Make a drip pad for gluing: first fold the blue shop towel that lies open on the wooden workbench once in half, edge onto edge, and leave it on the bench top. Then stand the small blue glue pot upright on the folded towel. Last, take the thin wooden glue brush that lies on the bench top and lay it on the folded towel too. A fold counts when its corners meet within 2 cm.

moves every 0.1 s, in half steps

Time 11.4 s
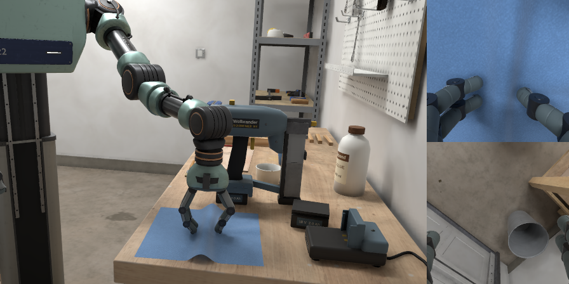C514 R406555369500600500580500560126t500425646i512574647m488574647e361521430 L498600440499600500600501493037t500530645i512476646m488476646e453527503

Li500504500
Lt500501500i500504500m500504500
Li500504500m500504500
Li500504500m500504500
Lt500501501i500504500m500504500
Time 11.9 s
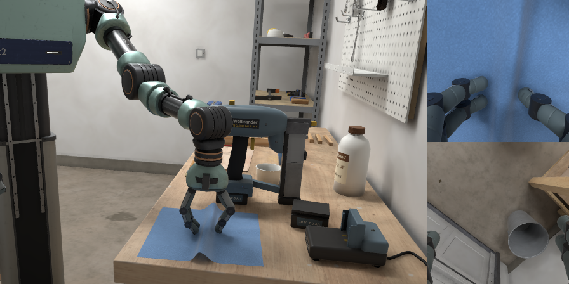C514 R406555369500600500580500560126t500425646i512574647m488574647e361521430 L498600440498600500600502493033t500531644i512482646m488482646e453527503

Lt500501501i500504500m500504500
Li500504500m500504500
Li500504501m500504501
Li500504501m500504501
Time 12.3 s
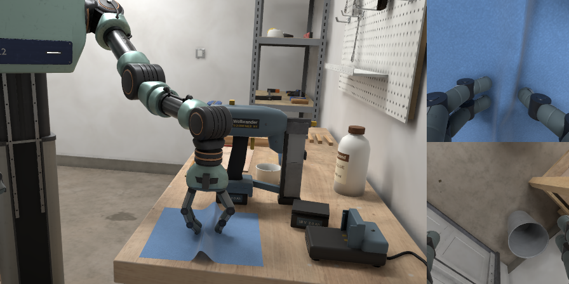C514 R406555369500600500580500560126t500425646i512574647m488574647e361521430 L498599440498600500600502493028t500532645i512486647m488486647e453527503

Li500504500m500504500
Li500505500m500505500
Li500505500m500505500
Li500505500m500505500
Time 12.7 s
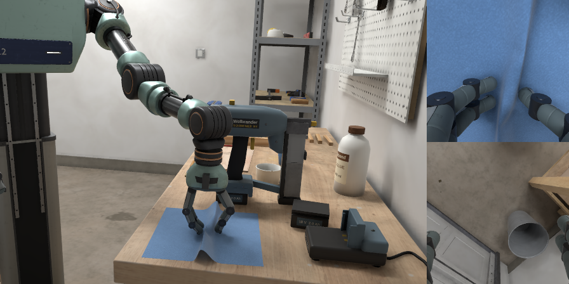C514 R406555369500600500580500560126t500425646i512574647m488574647e361521430 L498599440498600500600502493023t500532645i512492647m488491647e453526503

Li500505500m500505500
Li500505500m500505500
Li500505500m500505500
Li500505500m500505500
